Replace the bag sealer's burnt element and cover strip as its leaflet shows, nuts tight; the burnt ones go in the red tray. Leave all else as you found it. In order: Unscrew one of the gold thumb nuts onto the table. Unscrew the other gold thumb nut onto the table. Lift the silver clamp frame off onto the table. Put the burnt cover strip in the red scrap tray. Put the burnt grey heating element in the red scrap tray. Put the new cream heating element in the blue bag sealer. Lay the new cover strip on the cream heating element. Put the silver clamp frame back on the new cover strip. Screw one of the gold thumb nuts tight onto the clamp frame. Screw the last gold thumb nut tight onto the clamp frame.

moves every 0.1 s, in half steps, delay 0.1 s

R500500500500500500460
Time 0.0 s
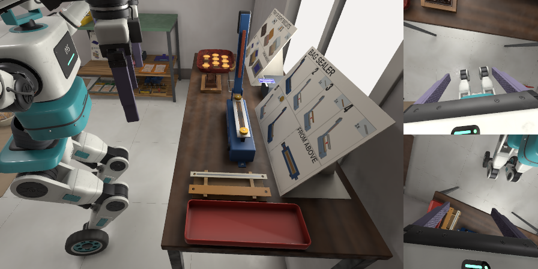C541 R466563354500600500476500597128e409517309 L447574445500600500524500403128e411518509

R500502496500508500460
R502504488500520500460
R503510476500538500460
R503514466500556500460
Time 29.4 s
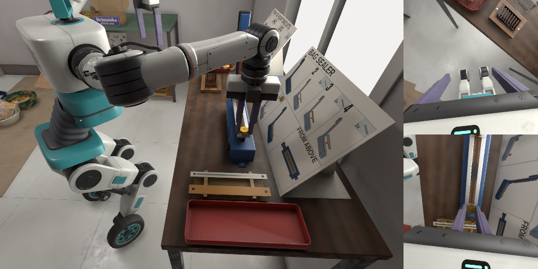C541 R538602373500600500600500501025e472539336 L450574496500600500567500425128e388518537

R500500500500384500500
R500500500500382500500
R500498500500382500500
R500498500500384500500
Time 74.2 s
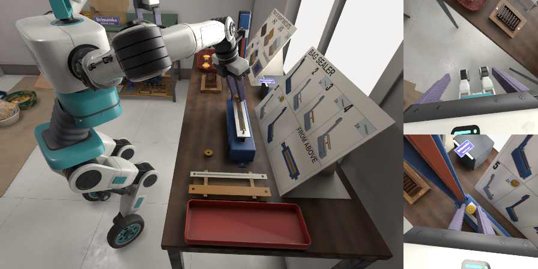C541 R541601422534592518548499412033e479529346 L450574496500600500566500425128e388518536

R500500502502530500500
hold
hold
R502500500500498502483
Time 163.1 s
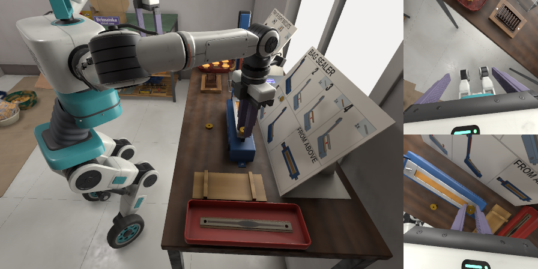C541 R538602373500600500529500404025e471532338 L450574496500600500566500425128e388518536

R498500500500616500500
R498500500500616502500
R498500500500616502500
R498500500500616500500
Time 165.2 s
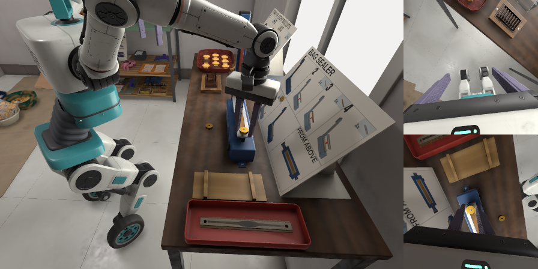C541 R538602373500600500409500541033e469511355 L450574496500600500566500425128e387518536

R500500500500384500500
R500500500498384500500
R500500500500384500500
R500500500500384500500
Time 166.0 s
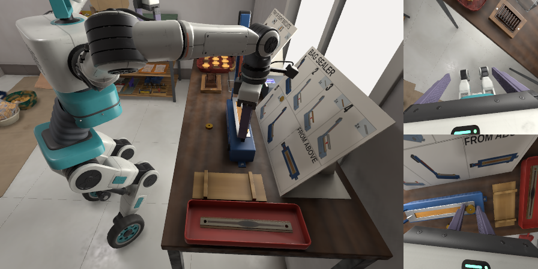C541 R538602373500600500477500403033e470527341 L450574496500600500567500425128e388518537

R500500500500384500500
R500502500500384500500
R500502500500384500500
R500500500500384500500
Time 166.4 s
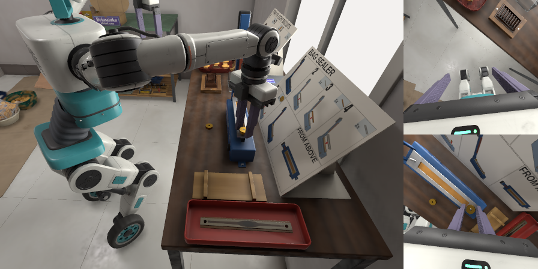C541 R538602373500600500560500420033e471533338 L450574496500600500567500425128e388518537

R500500500500384500500
R500500500500384500500
R500500500500384500500
R500500500500384500500
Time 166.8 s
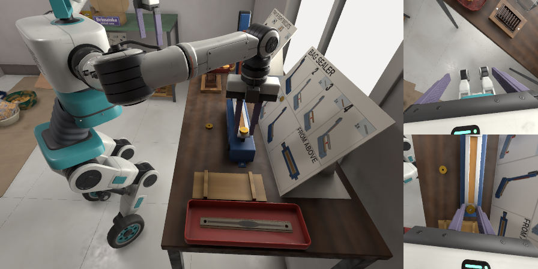C541 R538602373500600500600500507033e473540335 L450574496500600500567500425128e388518537

R500500500500384500500
R500500500498384500500
R500502500500384500500
R498500500500384500500
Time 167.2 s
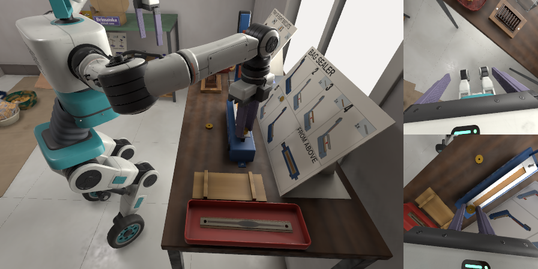C541 R538602373500600500567500575033e473542335 L450574496500600500567500425128e388518537

R500500498500384500500
R500500500498382500500
R500500500498392500500
R500500500500432500500
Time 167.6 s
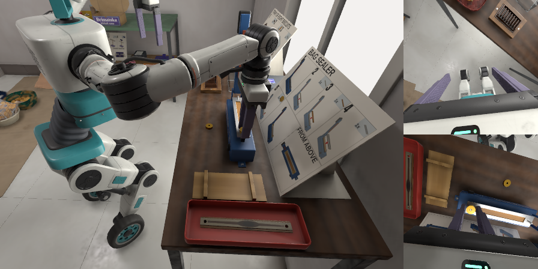C541 R538602373500600500485500599033e474545334 L450574496500600500567500425128e388518537

hold
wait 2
R500500500500502500482
hold
R500500500500508500500
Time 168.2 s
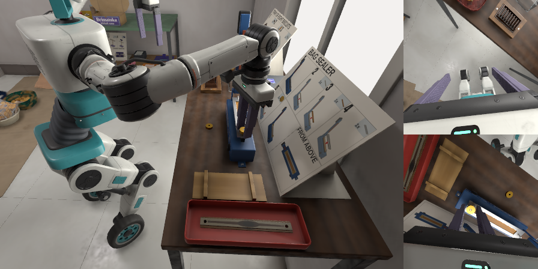C541 R538602373500600500466500594033e474546334 L450574496500600500567500425128e388518537

R500500500500522500500
R500500500500558500500
R500500500500596500500
R500500500500612500500
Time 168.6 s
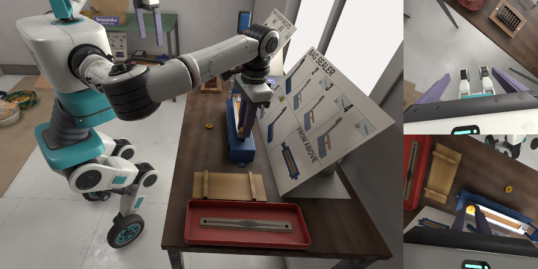C541 R538602373500600500488500599025e474545334 L450574496500600500567500425128e388518537

R500500500500616500500e500494502
R500500500500616500500
R500500500500616500500
R500500500500618500500
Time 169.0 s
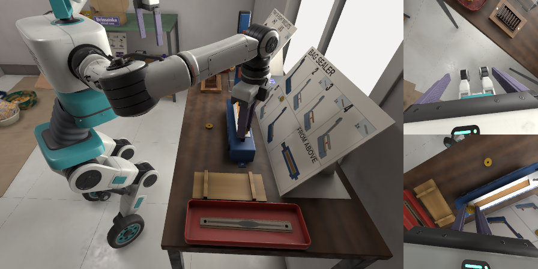C541 R538602373500600500568500574025e473543335 L450574496500600500567500425128e388518537

R500500498500618500500
R500500498500616500500
R500500498500616500500
R500500500500616500500
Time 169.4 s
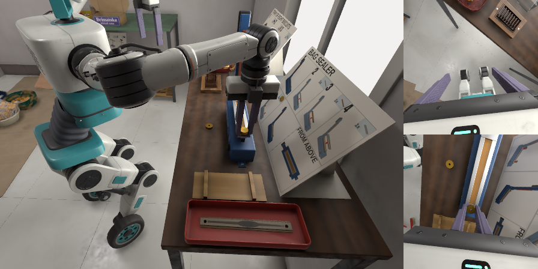C541 R538602373500600500600500494025e473539336 L450574496500600500567500425128e388518537

R500500500500616500500
R498500498500616500500
R498500498500616500500
R498500500500618500500
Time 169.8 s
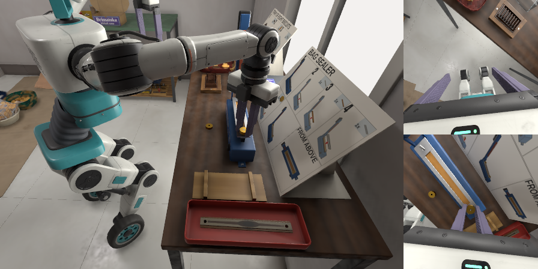C541 R538602373500600500559500419025e472534337 L450574496500600500566500425128e388518537

R498500500500618500500
R498500500500616500500
R498500500500616500500
R498500500502616500500
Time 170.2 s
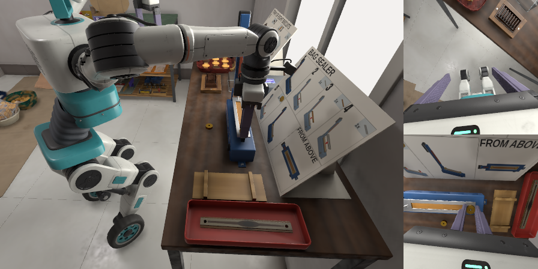C541 R538602373500600500475500403025e470528340 L450574496500600500566500425128e388518537

R498500500502616500500
R498500500500616500500
R498500500500616500500
R498500500500616500500
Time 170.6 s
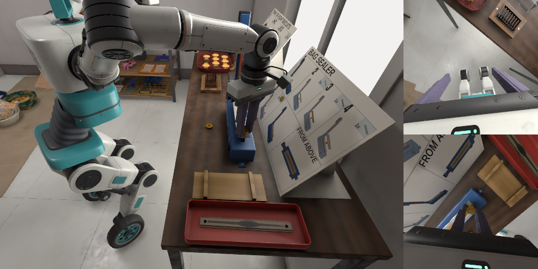C541 R538602373500600500409500458025e469520345 L450574496500600500566500425128e388518537

R498500500500616500500
R500500500500616502500
R500500500500608502500
R500500500500568500500
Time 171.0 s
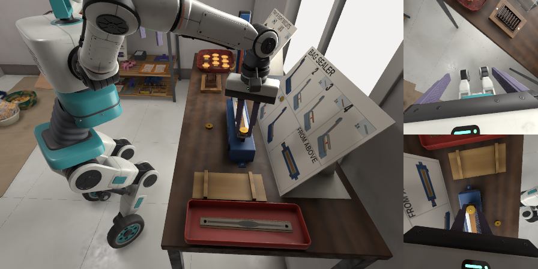C541 R538602373500600500410500544025e469512353 L450574496500600500566500425128e388518537

R500500500500524500500
hold
hold
R500500500500498500510
R500500500500496500508
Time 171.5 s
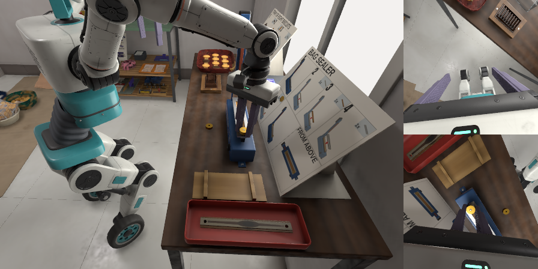C541 R538602373500600500427500569025e469509356 L450574496500600500566500425128e388518537

R500500500500492500500
R500500500500480500500e500510486
R500500500500442500500
R500500500500406500500
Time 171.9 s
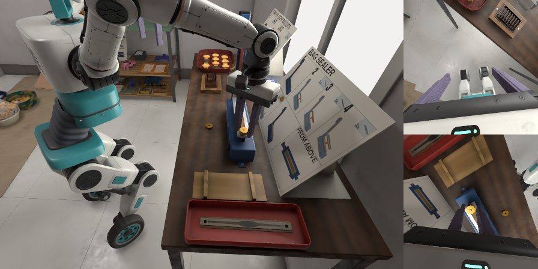C541 R538602373500600500422500563033e469510355 L450574496500600500567500425128e388518537

R500500500500390500500
R500500500500386500500
R500500500500384500500
R500500500500386500500
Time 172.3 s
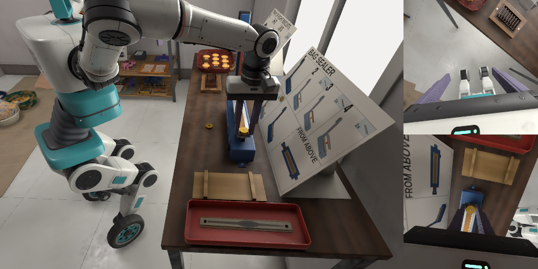C541 R538602373500600500401500489033e469518347 L450574496500600500566500425128e388518537

R500500500500386500500
R500500500500386500500
R500502498500386500500
R500500500500386498500
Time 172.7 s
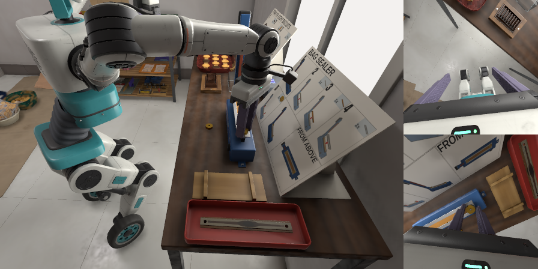C541 R538602373500600500444500417033e470525342 L450574496500600500567500425128e388518537

R500500500500386498500
R500500500500386500500
R500502500500386500500
R500500500500386500500
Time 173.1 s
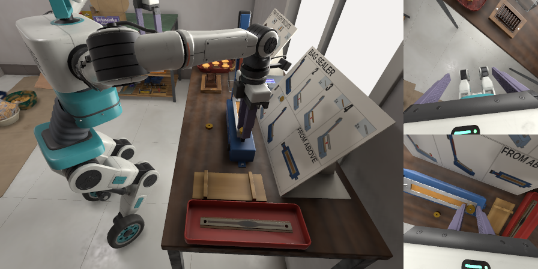C541 R538602373500600500527500404033e471532338 L450574496500600500567500425128e388518537

R500500500498386500500
R500500500498386500500
R500500500500384500500
R500500500500384500500
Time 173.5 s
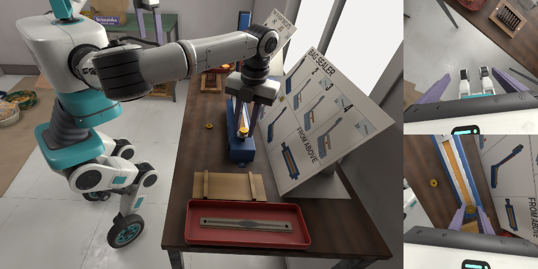C541 R538602373500600500591500458033e472537336 L450574496500600500567500425128e388518537

R500500500500386500500
R500502500500386502500
R500502500498386500500
R500500500500386500500
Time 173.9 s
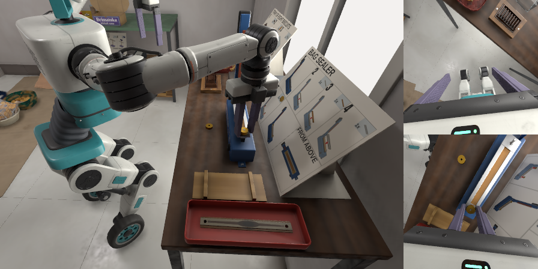C541 R538602373500600500590500543033e473542335 L450574496500600500567500425128e388518537

R498498500500386500500
R500500500500394500500
R500502500498434500500
R500500500498476500500
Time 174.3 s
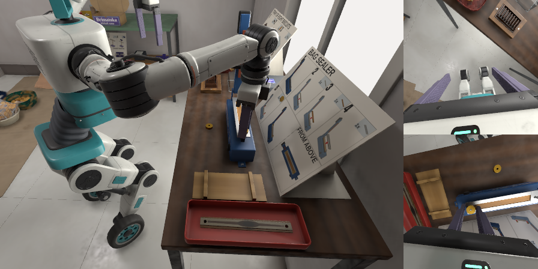C541 R538602373500600500528499596033e474544334 L450574496500600500566500425128e388518537

hold
hold
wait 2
R500500500500502500483
R500500500500504500500
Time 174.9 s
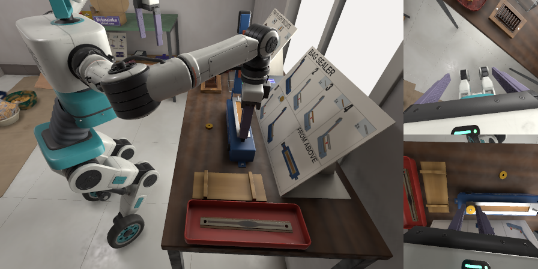C541 R538602373500600500517500598033e474545335 L450574496500600500567500425128e388518537

R500500500500508500500
R500500500500520500500
R500500500500556500500
R500500500500594500500
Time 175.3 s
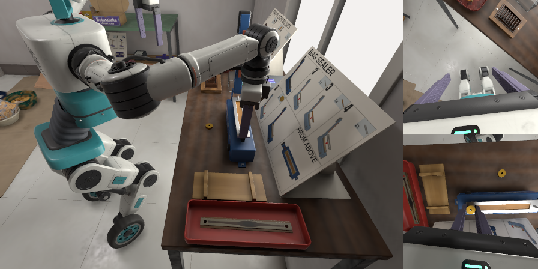C541 R538602373500600500525500597026e474545335 L450574496500600500566500425128e388518537

R500500500500610500500
R500500500500614500500
R500500500500614500500
R500500498500614500500e496488502
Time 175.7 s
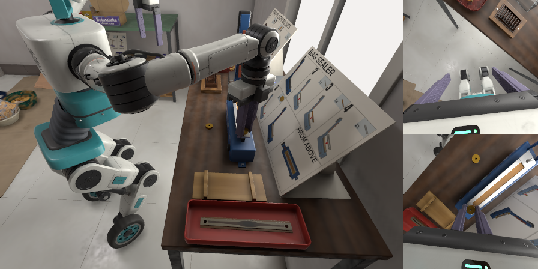C541 R538602373500600500586500551026e473542335 L450574496500600500567500425128e388518537

R500500498500614500500
R500500498500614500500
R500500500500614500500
R500500498500614500500
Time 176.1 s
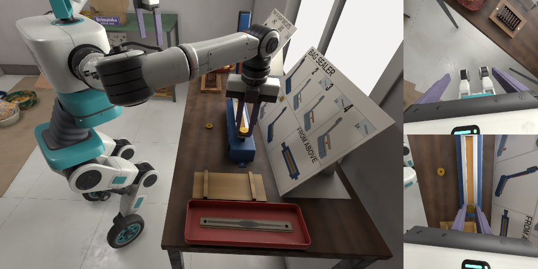C541 R538602373500600500595500468026e473539336 L450574496500600500567500425128e388518537

R500500498500614500500
R498500498500614500500
R498500500500614500500
R498500500498612500500
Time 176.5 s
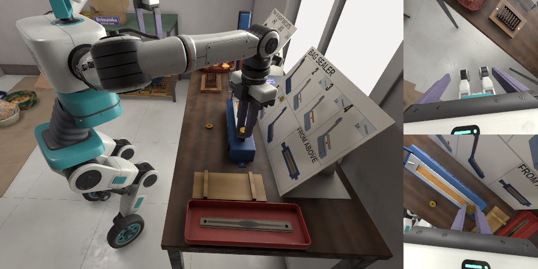C541 R538602373500600500537500407026e471533338 L450574496500600500567500425128e388518537

R498500500500612500500
R498500500500614500500
R498500500500614502500
R498500500500614502500
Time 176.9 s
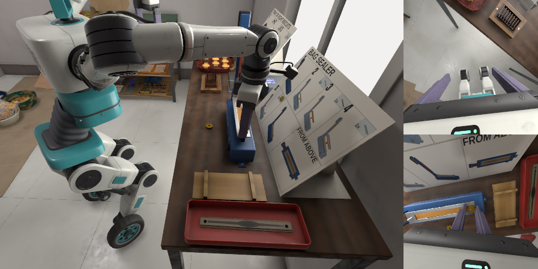C541 R538602373501600500454500411026e470526341 L450574496500600500566500425128e388518537

R498500500500614500500
R498500500500614500500
R498500500500614502500e499470526
R500500500500606502500
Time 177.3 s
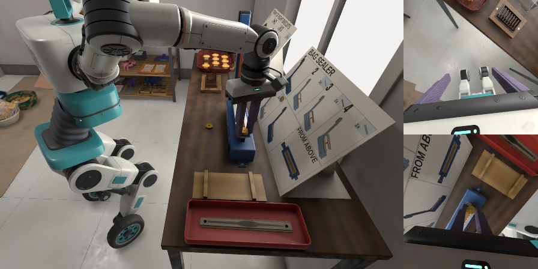C541 R538602373501600500403501478026e469519346 L450574496500600500566500425128e388518537

R500500500500566500500
R500500500500522500500
hold
R500500500500500500490
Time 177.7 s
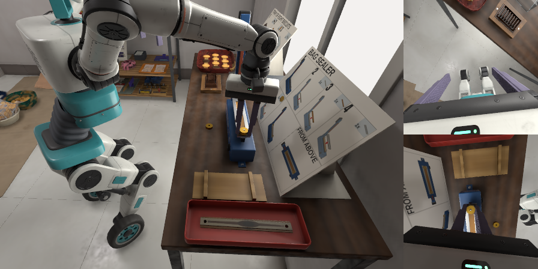C541 R538602373500600500404500527024e469515350 L450574496500600500566500425128e388518537

R500500500500506500500
R500500500500540500500
R500500500500568500500
R500500500500552500500
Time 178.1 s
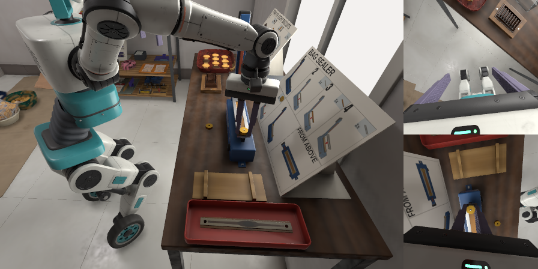C541 R538602373500600500408500539024e469514351 L450574496500600500566500425128e388518537

hold
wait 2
R500500500500504500500
hold
hold
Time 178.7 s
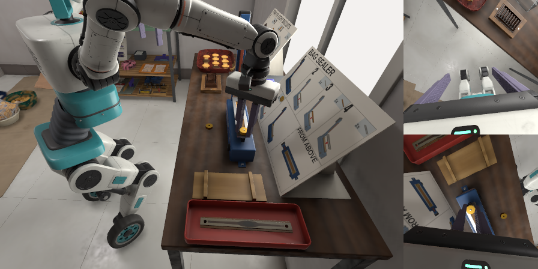C541 R538602373500600500418500557024e469512353 L450574496500600500567500425128e388518537

R500500500500504500512
hold
hold
hold
hold
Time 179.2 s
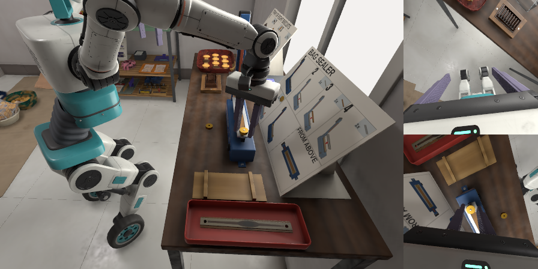C541 R538602373500600500419500558036e469512353 L450574496500600500566500425128e388518537

hold
R500498500
R500494500
R500486500
R500482500
